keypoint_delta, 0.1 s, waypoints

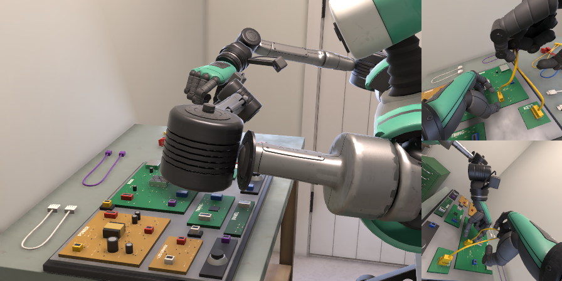R -14 368 1224, -34 87 -35, -38 -46 -80, 25, tips 17 19 107, 16 75 107, 6 43 74, -10 40 65, -22 39 59. L -36 458 1159, 6 92 38, 98 1 -18, 15, tips 17 -26 124, 17 -68 125, 6 -44 64, -10 -42 57, -22 -41 52. Base. Camera 514, 0 32 95, 100 0 0

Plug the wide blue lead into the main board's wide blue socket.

R502495502501503504498499497t500500499i500500500m500500501r500500501l500500500 L499496495505501496493501499t498504500i498497500m500500506r500500503l501502504 B500500500
